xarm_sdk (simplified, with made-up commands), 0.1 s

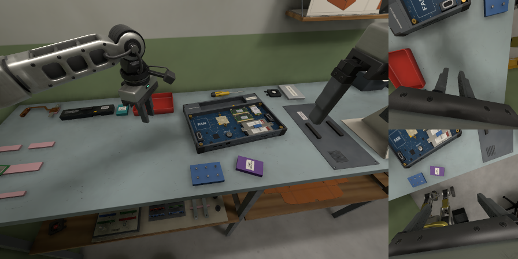R 306 -264 1140, 0 0 -100, 0 -100 0, 110. L 500 131 978, 1 -1 -100, -95 32 -1, 24. Base. Camera 120 -2 1309, 69 -2 -72, -3 -100 0
right.set_servo_cartesian([306.5, -263.5, 1140.3, 180.0, 0.0, -0.1])
right.set_gripper_position(850)
left.set_servo_cartesian([499.7, 131.0, 977.5, -179.5, -0.2, -108.9])
left.set_gripper_position(186)
base.move(0.0, 0.0, 0.0)

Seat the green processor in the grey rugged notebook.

right.set_servo_cartesian([307.0, -263.5, 1140.3, 180.0, -0.1, -0.1])
left.set_servo_cartesian([499.7, 132.0, 977.5, -179.5, -0.2, -108.9])
base.move(0.0, 0.0, 5.9)
